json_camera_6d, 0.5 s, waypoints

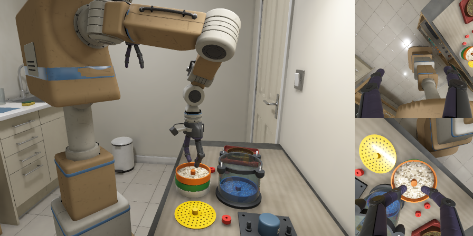R 55 152 781, 1 97 25, -46 -22 86, 30, tips 0 -24 146, 0 23 147. L -214 -261 1095, 1 97 25, 65 18 -73, 126, tips 0 75 146, 0 -74 147. Base. Camera 467, -2 -97 -25
{"right": {"position": [0.055, 0.152, 0.781], "rotation": [-0.888, 0.127, -0.443, -0.460, -0.220, 0.860], "gripper": 0.030, "thumb": [0.000, -0.024, 0.146], "index": [0.000, 0.023, 0.147]}, "left": {"position": [-0.214, -0.261, 1.095], "rotation": [0.756, -0.175, 0.631, 0.655, 0.184, -0.733], "gripper": 0.126, "thumb": [0.000, 0.075, 0.146], "index": [0.000, -0.074, 0.147]}, "base": [0.000, 0.000, 0.000]}

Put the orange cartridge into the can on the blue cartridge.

{"right": {"position": [0.056, 0.175, 0.788], "rotation": [-0.886, 0.127, -0.445, -0.463, -0.222, 0.858], "gripper": 0.030, "thumb": [0.000, -0.023, 0.146], "index": [0.000, 0.024, 0.147]}, "left": {"position": [-0.215, -0.261, 1.095], "rotation": [0.756, -0.175, 0.631, 0.655, 0.183, -0.733], "gripper": 0.126, "thumb": [0.000, 0.075, 0.146], "index": [0.000, -0.074, 0.147]}, "base": [0.000, 0.000, 0.000]}
